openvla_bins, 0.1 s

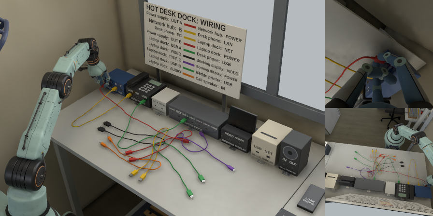R -306 -124 2163, 21 69 70, 59 -66 48, 18, tips 0 29 102, 11 -1 146, -12 -1 147. Base. Camera 1179, -7 -81 -58

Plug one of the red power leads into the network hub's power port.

129 128 129 128 126 127 29 128 128 128 128 128 128 128 128 128 128 128 128
